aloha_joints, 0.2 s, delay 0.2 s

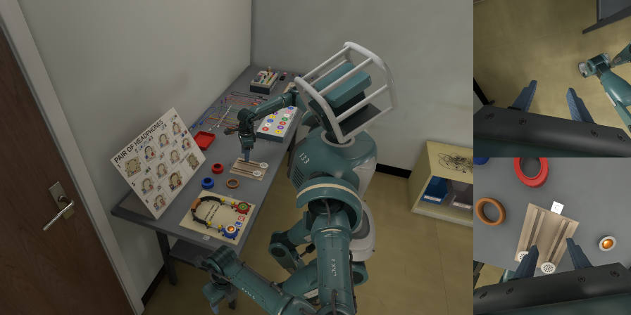R joints 70 71 -76 123 -98 89 27, 369 -295 68, 1 1 -100, 41 -91 0, 54. L joints 73 96 -83 127 84 -80 -4, 304 400 66, 1 0 -100, -59 -81 -1, 57. Torso joints 345. Base. Camera 177 812 950, 16 -76 -62, -98 -20 0
[1.266, 1.668, -1.453, 2.221, 1.472, -1.399, -0.063, 0.52, 1.214, 1.241, -1.324, 2.143, -1.717, 1.547, 0.471, 0.49, 0.345, 0.000, 0.000, 0.000]

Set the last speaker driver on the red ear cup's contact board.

[1.266, 1.668, -1.453, 2.220, 1.471, -1.400, -0.062, 0.52, 1.160, 1.448, -1.306, 1.965, -1.676, 1.451, -0.114, 0.49, 0.345, 0.000, 0.000, 0.000]
